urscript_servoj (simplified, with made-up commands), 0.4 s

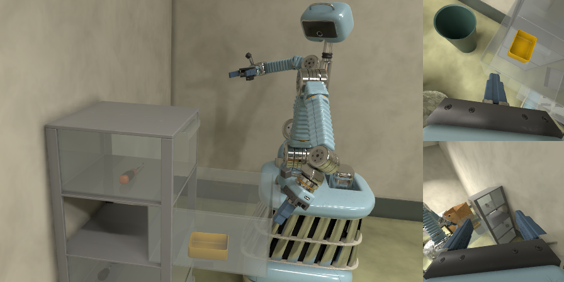R joints 5 -17 -29 108 60 89 87, 364 -308 944, 50 86 -7, 84 -50 -19, 94. L joints 94 -2 -3 115 48 49 70, 137 637 627, 51 18 -84, 33 -94 0, 0. Torso joints 251. Camera 198 1678 1175, 14 -95 -29, -99 -16 4
right: servoj([0.0827, -0.3040, -0.5112, 1.8919, 1.0545, 1.5523, 1.5224])
right: rq_move(0)
left: servoj([1.6344, -0.0373, -0.0515, 2.0150, 0.8340, 0.8623, 1.2268])
left: rq_move(255)
set_torso([0.251])

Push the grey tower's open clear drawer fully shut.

left: servoj([1.5597, -0.0401, 0.0093, 2.0268, 0.8403, 0.7689, 1.3172])
